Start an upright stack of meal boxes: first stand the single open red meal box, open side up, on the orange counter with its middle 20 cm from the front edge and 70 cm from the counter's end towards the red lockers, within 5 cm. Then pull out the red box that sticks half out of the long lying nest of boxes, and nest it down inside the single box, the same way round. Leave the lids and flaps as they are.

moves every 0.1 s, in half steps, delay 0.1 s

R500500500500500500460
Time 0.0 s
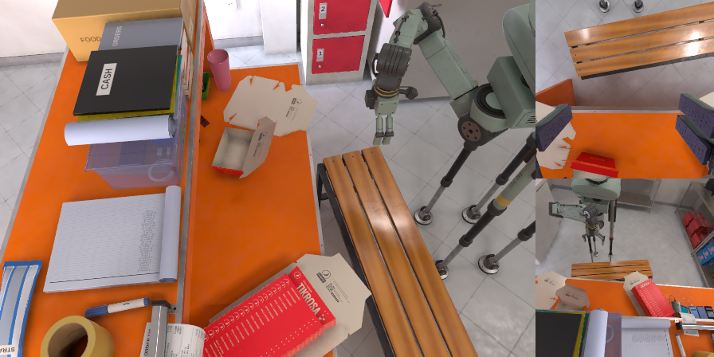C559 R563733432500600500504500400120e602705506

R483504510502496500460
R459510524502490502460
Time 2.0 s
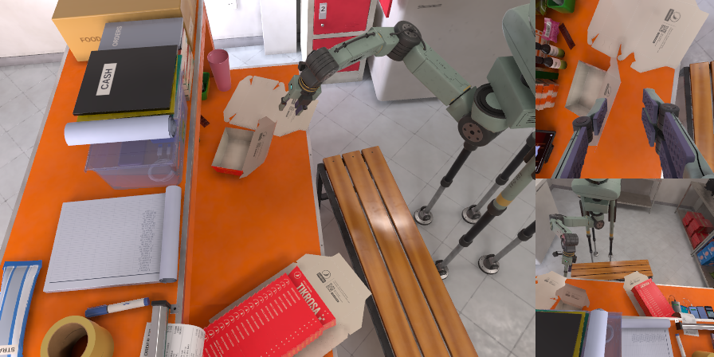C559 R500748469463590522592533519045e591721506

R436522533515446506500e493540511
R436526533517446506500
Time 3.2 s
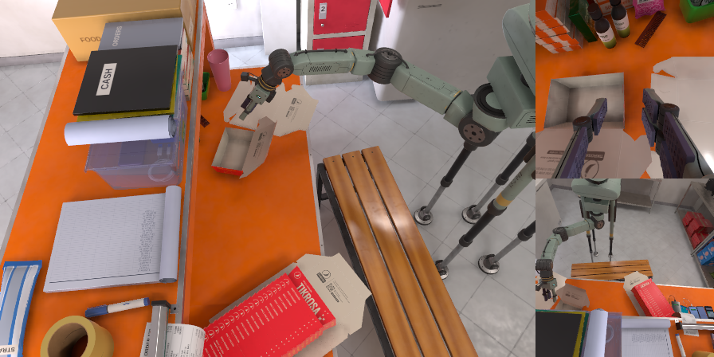C559 R460776488445584497525519595045e580745503

R482540503502500502500
R494516501
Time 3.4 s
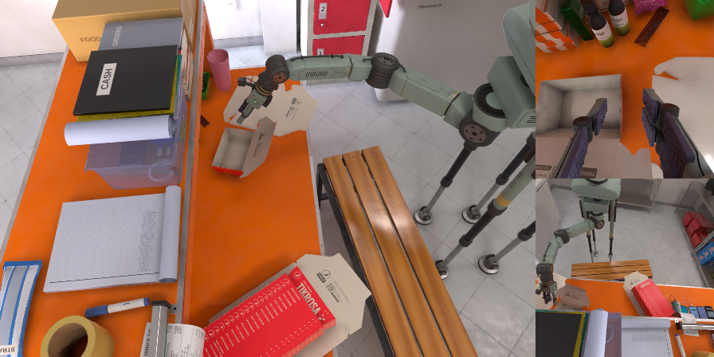C559 R458781488445584497525519595045e580747502

R500500500500500502500
R500498500
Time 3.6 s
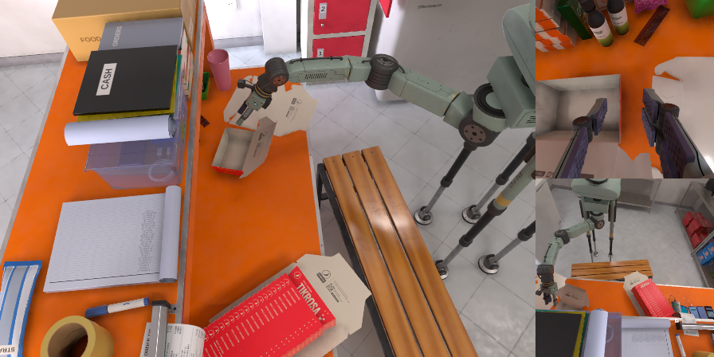C559 R458781488445583498524519595045e579748501

R498500500500500500489
R493510497
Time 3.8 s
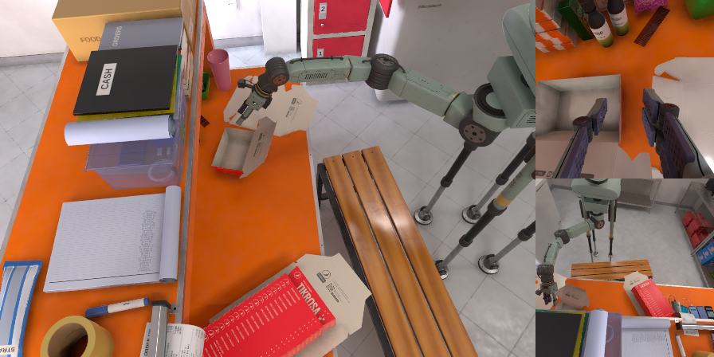C559 R457781488445583498524519595045e579748501

R485526492
R476540489500498500500e485512478
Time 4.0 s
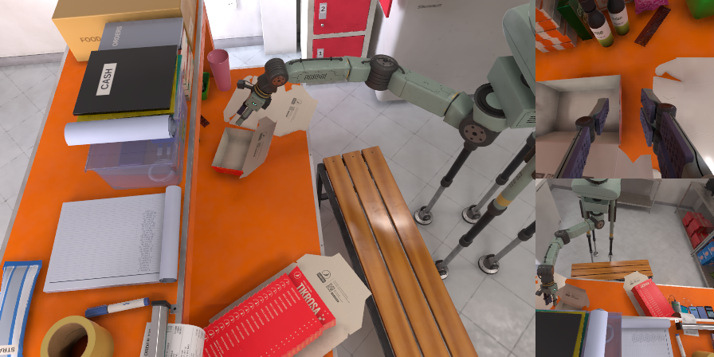C559 R457783488445583498524519595037e579748501

R472544490e480512475
R475538493
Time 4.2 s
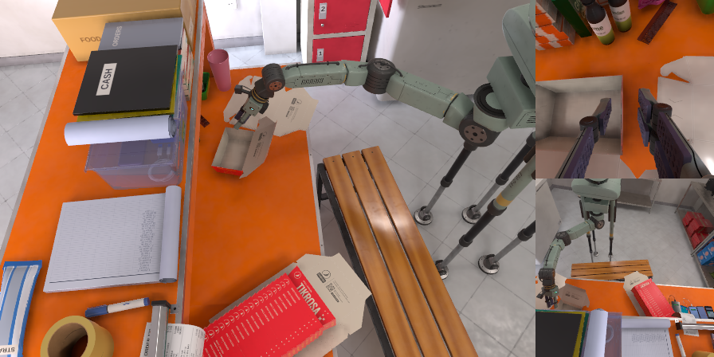C559 R454788486445583497524519595034e577750498

R477536495500500500466
R479530497
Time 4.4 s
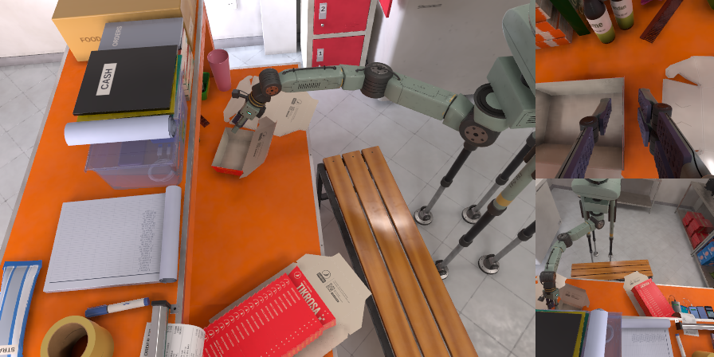C559 R451792486445583497523519595034e575751495

R484526498
R490516501
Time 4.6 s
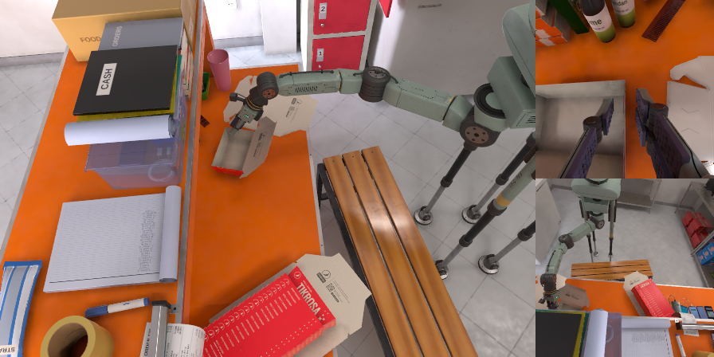C559 R449795485445584497523519595024e573753492

hold
hold
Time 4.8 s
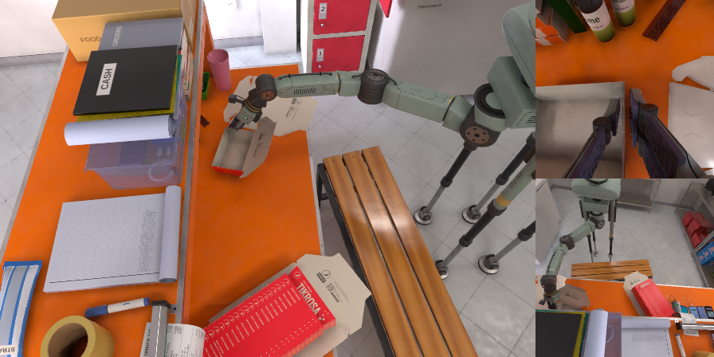C559 R448797485445583497523519595003e572754491

R500500500
hold
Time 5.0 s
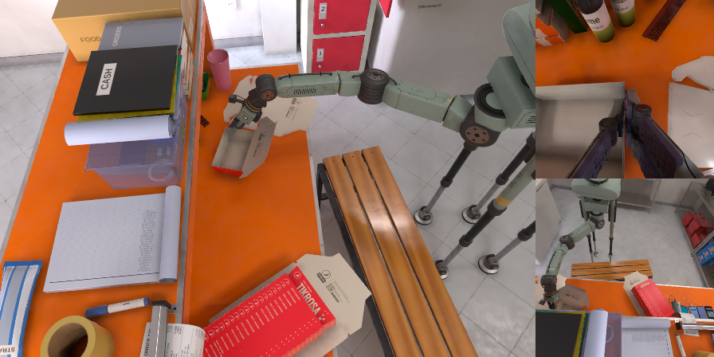C559 R448797485445583497524519595001e572754491

R502486498
R503466493
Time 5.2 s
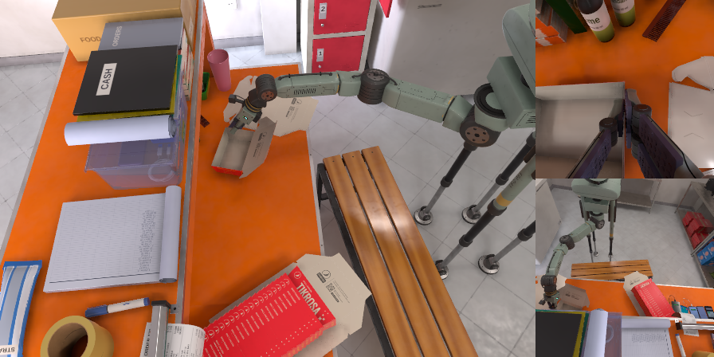C559 R448796485445583497524519595000e572753491

R511452478
R524454458498504500500
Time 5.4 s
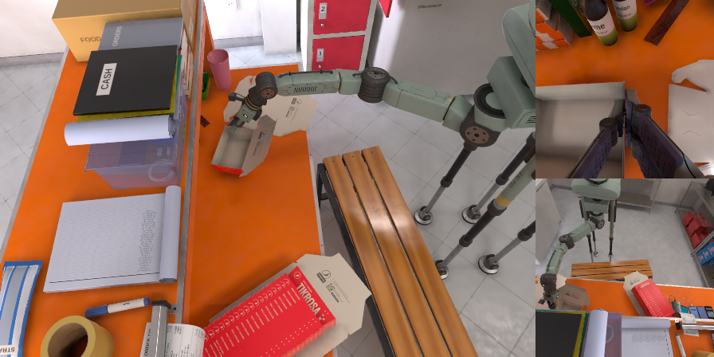C559 R449790483445583497524519595000e572751492

R536468438498510500500e523480531
R544482423500514500500
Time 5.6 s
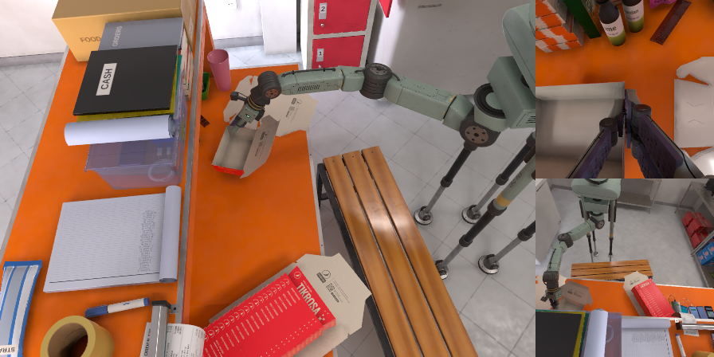C559 R453786477444583499527519594000e575749495

R548492414500516498500
R548498414498516498500
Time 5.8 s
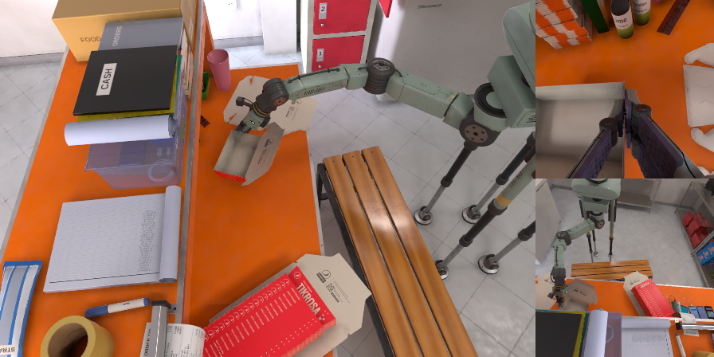C559 R458785467444583503533519593000e576748497

R548500412498516498500
R548500412500518498500e492484487
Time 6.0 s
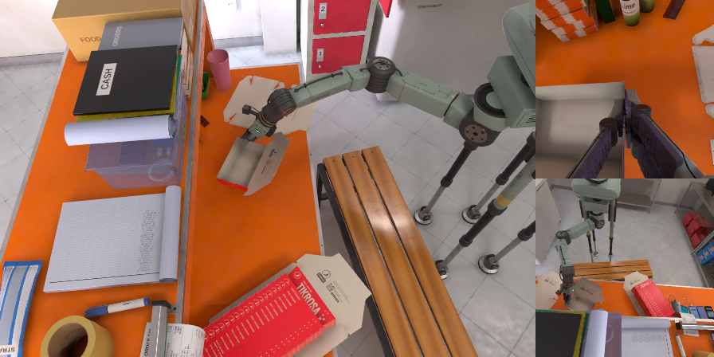C559 R462785460444583505537520591000e576748498

R548502412500518498500e487480480
R545502419500516498500
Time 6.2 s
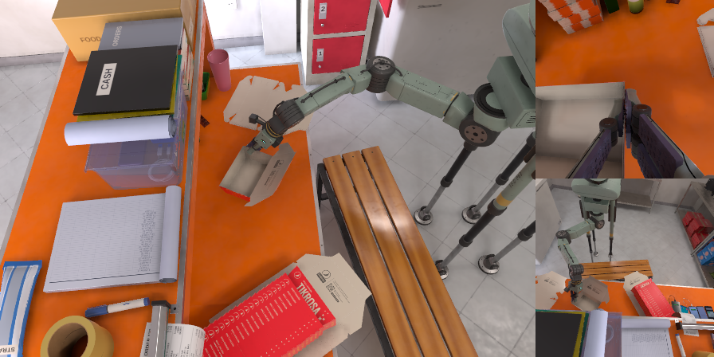C559 R469785449445583510545519587000e575745496

R542506423500514498500
R537510432500512498500
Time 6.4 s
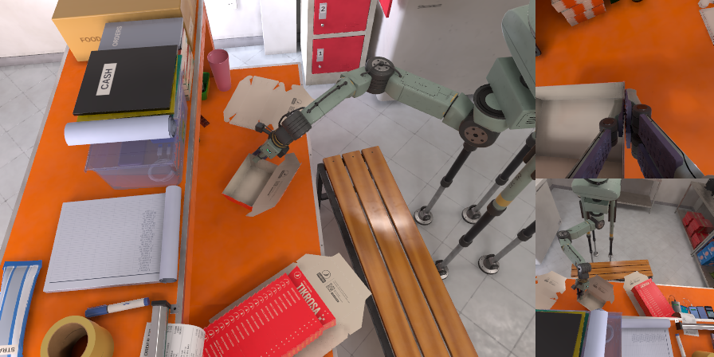C559 R473785442445583512549519585000e574745494

R529518447498508500500
R523526460
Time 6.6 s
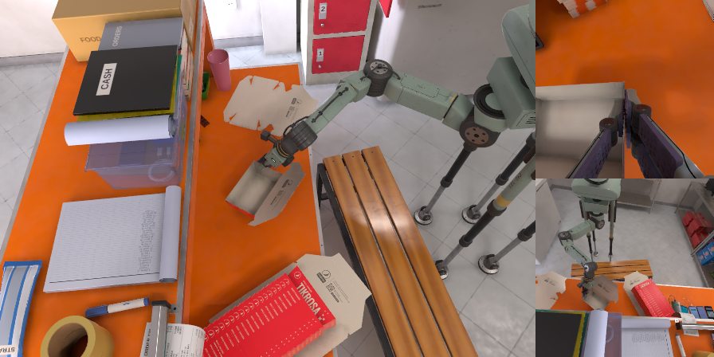C559 R476787435446583514552519583000e572745491

R513522478
R505508491500500498500
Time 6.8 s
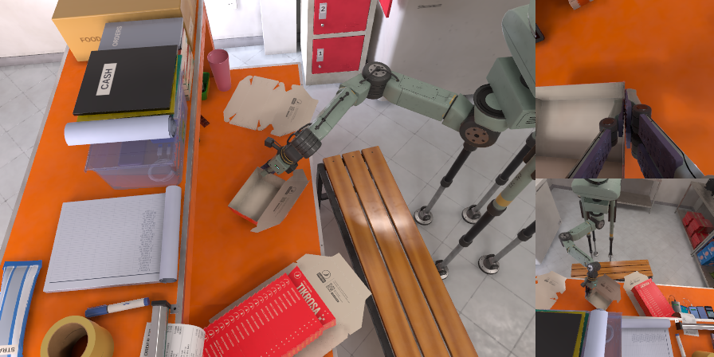C559 R479790431446583514553520583000e572746490

R502500498
hold
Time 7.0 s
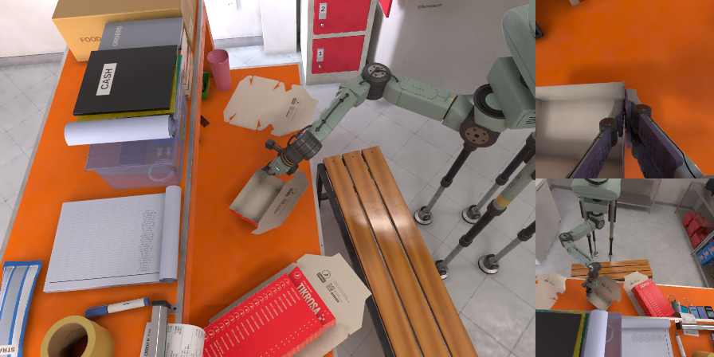C559 R479790431447583515553520583000e571747490

hold
R498510500
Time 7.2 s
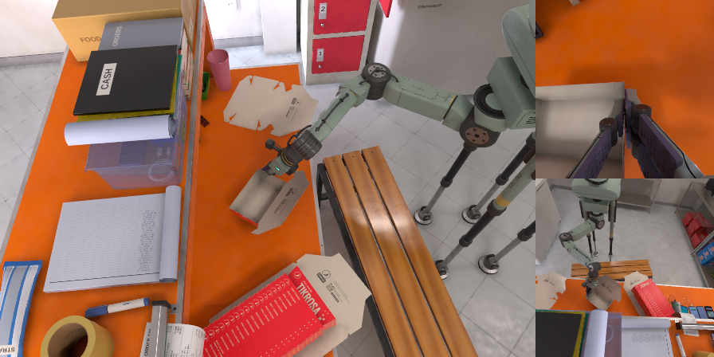C559 R479790431447583514553520583000e571747490

R498526500
R500532500
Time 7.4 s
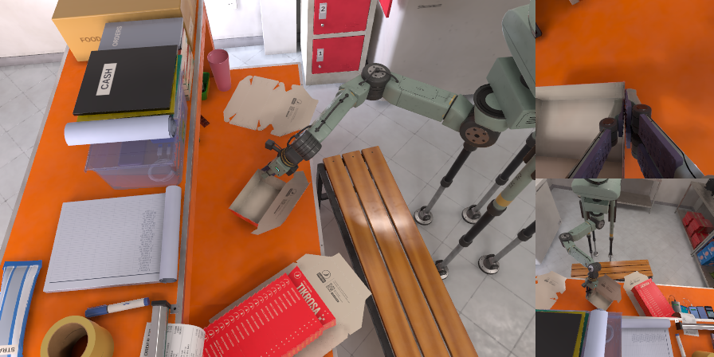C559 R479793431447583514553519583000e571748490

R500528500e498506498
R500516500502500500500
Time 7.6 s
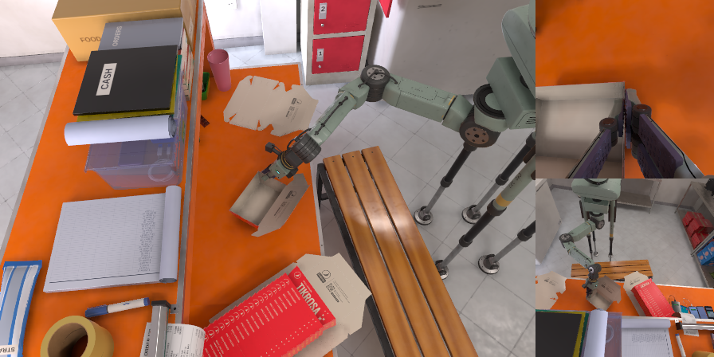C559 R479795431447583515553519583000e571749490

R500506500
R502502500500500500500
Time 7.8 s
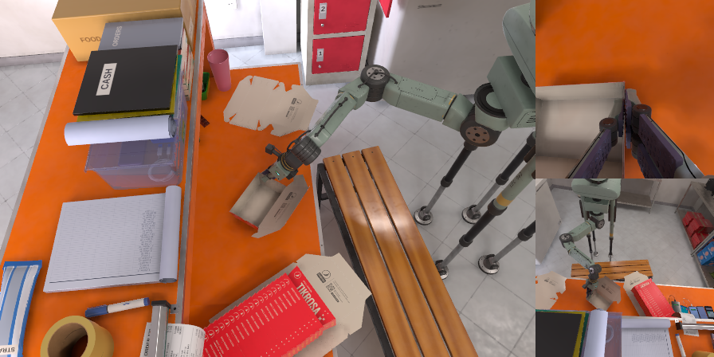C559 R479797431447583515553519583000e571749489

hold
R500502500500500500514
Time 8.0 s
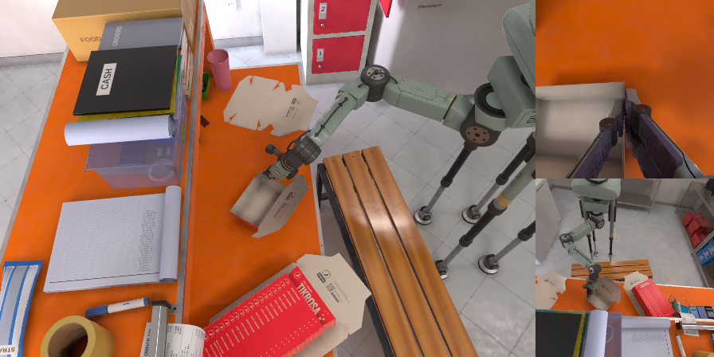C559 R479797431447583515553519583000e571749490

hold
hold
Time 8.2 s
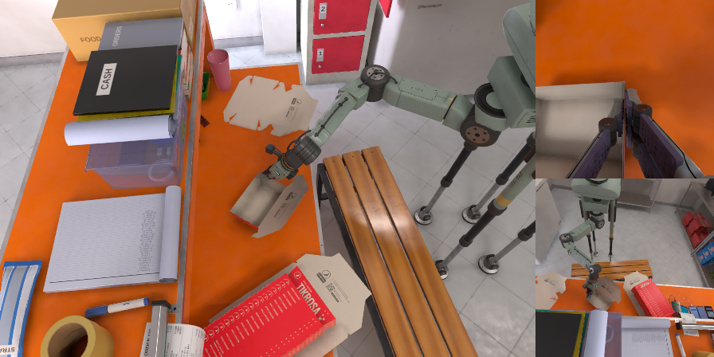C559 R479797431447583515553519583009e571749490

R500498500
hold
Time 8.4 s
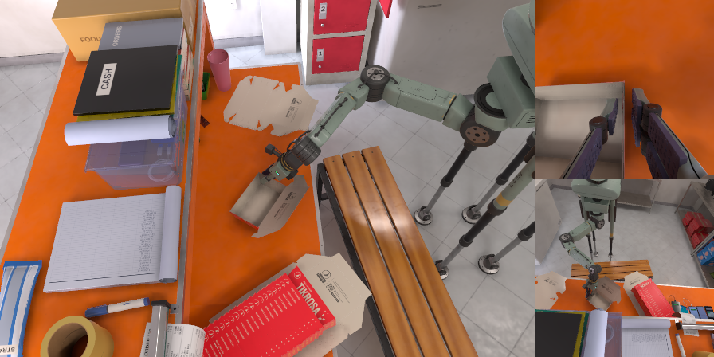C559 R479797431447583515553519583020e571749490

hold
R502496500500500500525
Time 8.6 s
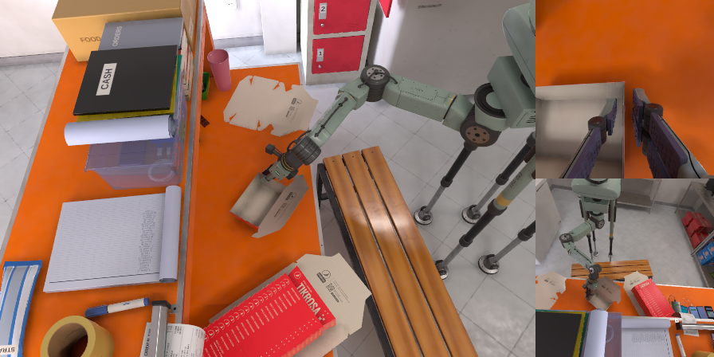C559 R479797431447583515553519583020e571749490

R514478496
R529458492500498502500
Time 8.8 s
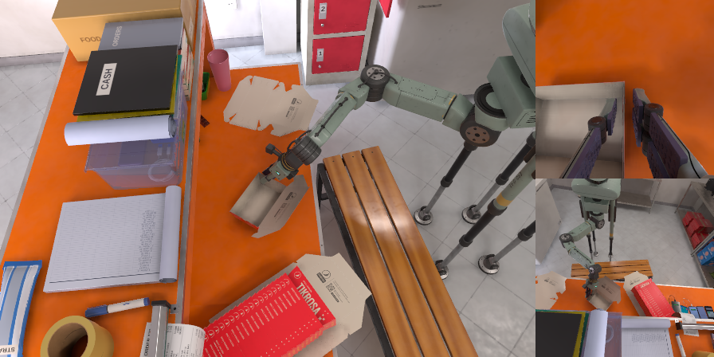C559 R479796431447583515553519583022e571749490

R545440488501494506500
R557436486501488508500
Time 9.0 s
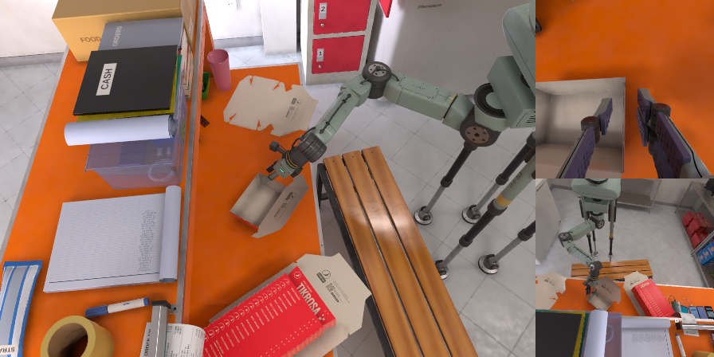C559 R483790430445582514552520583036e572747491

R570438480502480512500
R579440473502476516500e537474545
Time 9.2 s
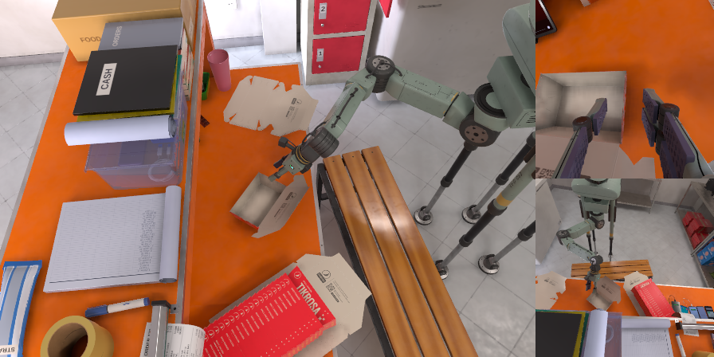C559 R492781427440579510544522587045e576743497

R578440463503472518500e533468536
R568442454503470518500e526476527
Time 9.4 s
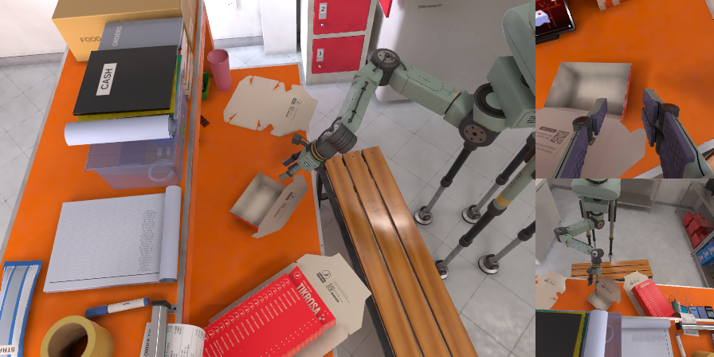C559 R501775423433574505532524592045e580739502

R551446446503470520500
R536446438503470520500
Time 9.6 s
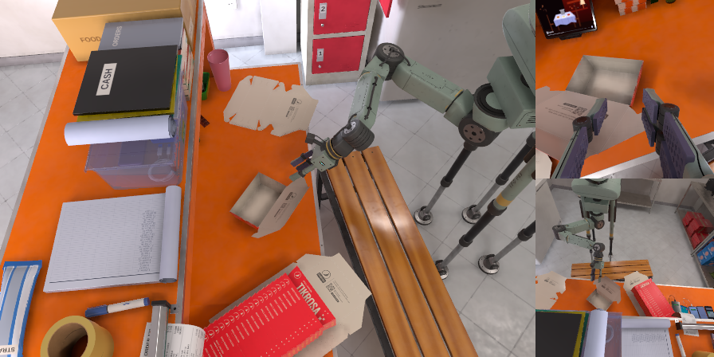C559 R507768418428569497520525595045e582738503

R527448434503470520500
R520454430503468520500
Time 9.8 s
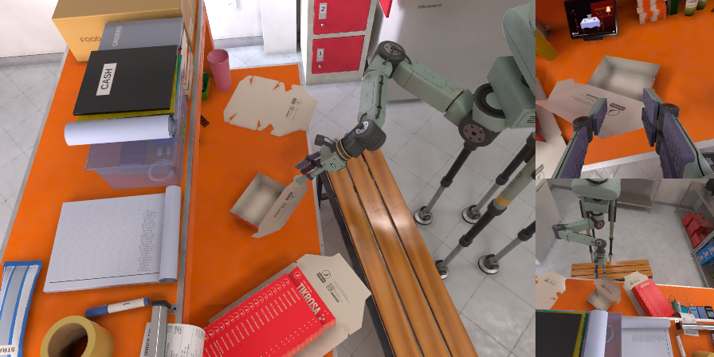C559 R509764412424565492511524596045e582737503

R518458427503468520500
R515466423501470520500
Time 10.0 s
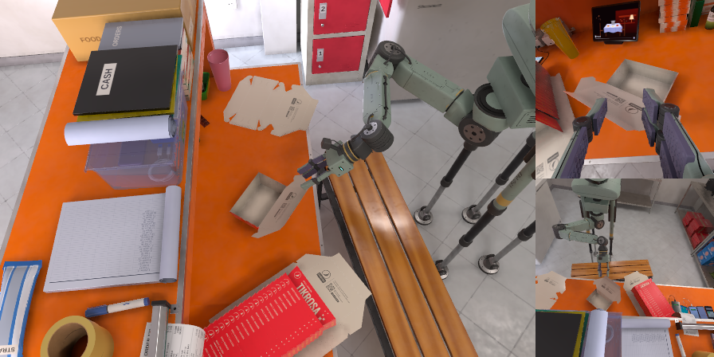C559 R512758402421558481494523597045e581735501

R512480417501468522500
R510494416501468522500e480510477
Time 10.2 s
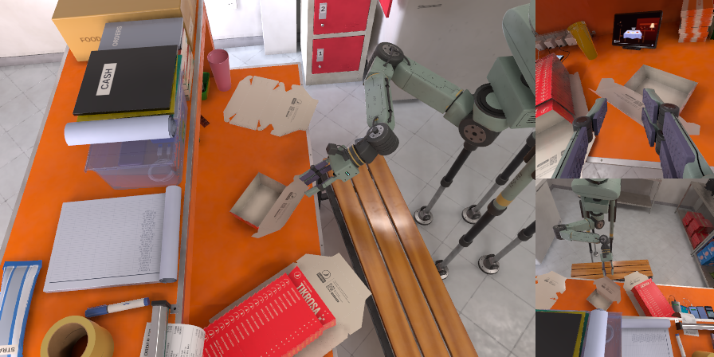C559 R513756396419553474484522596045e580735500

R507514418503470522500e479520479
R505530421503468522500e479536479
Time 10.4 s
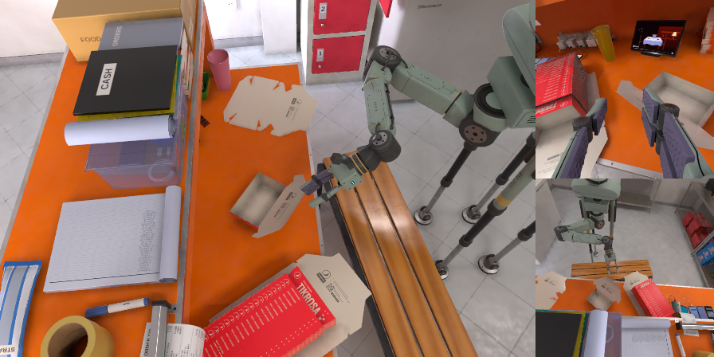C559 R514756384419545463468518593045e576737496

R504546429501468520500e484550486
R501556435501470520500e486556490
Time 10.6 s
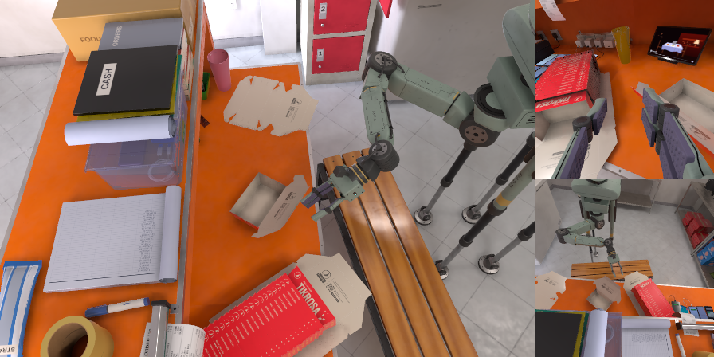C559 R515761376420539454456514589045e574742494

R502564441501470520500
R503568447501470520500
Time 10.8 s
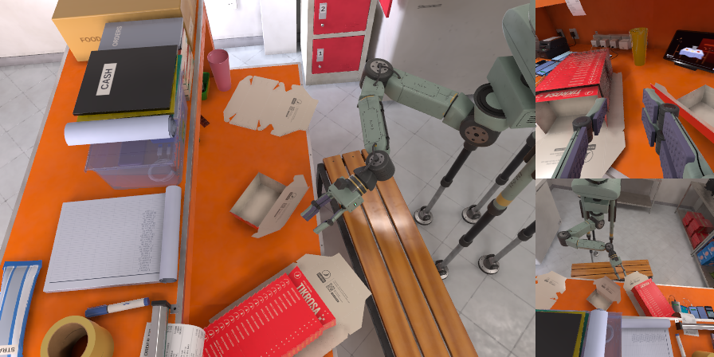C559 R515766371422535447448511585045e573745493

R504566455503472518500
R504562459502478514500
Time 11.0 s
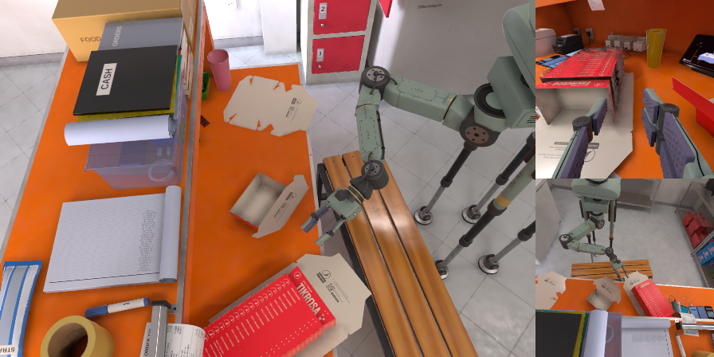C559 R515773365426530439438506578045e573753492

R505558463501486510500
R504550469501492504500
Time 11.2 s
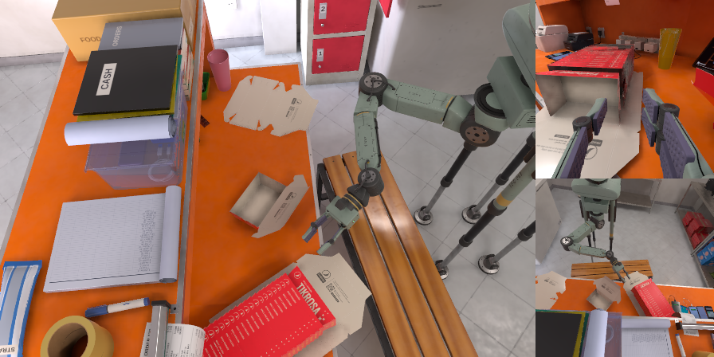C559 R516781359430526434432502573045e572762490

R502528484
hold
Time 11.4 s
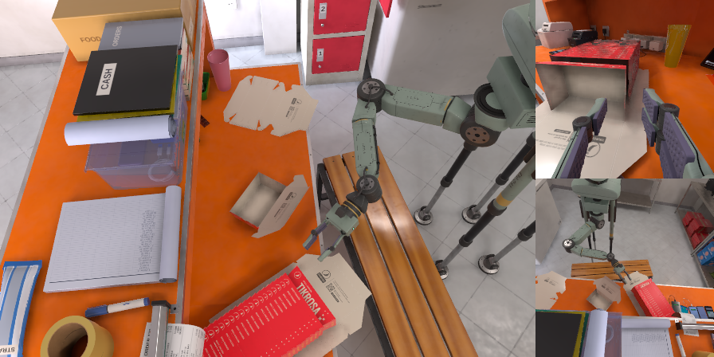C559 R516784357431526433431501572045e571763489

hold
hold
hold
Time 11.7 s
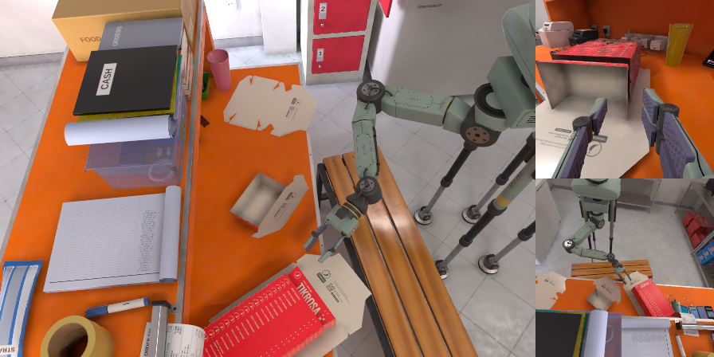C559 R516785357431526433431502572045e571764488

R484506490500502500489
R471512478
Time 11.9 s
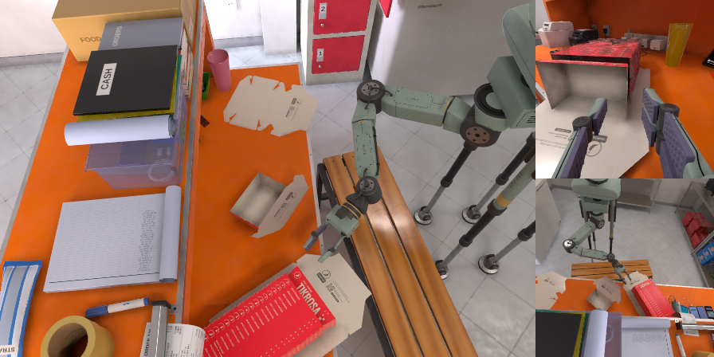C559 R516785357431526433431501572045e571764488

R464516471
R464514471500500498500
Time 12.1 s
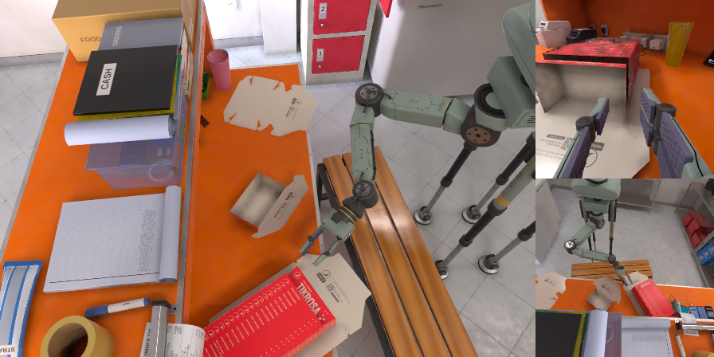C559 R510787353430526433431501573034e569766483

R468512472
R472510476500502498466
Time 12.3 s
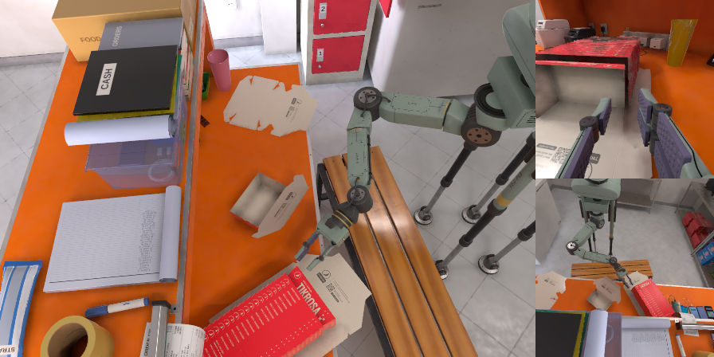C559 R507788351430527433431502573034e568766481

R479508479
R483506482500500500500
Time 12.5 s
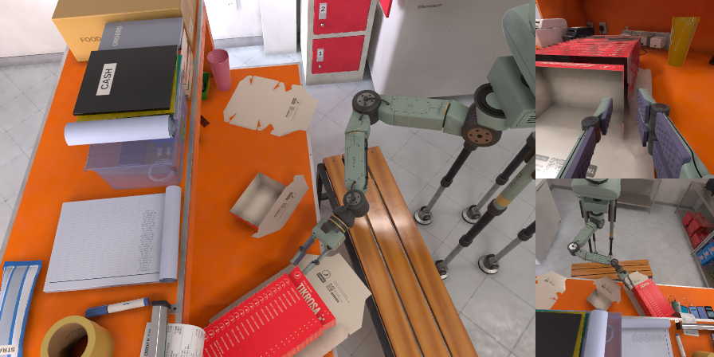C559 R505789348430527434432503573027e567766478

R491504491
R498502498
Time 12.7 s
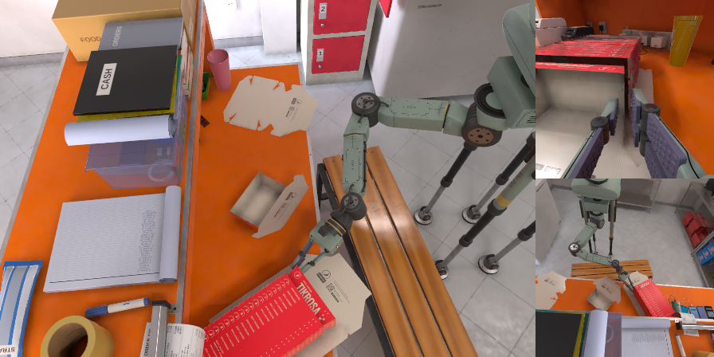C559 R503790347430527434432502573011e566766475

hold
hold
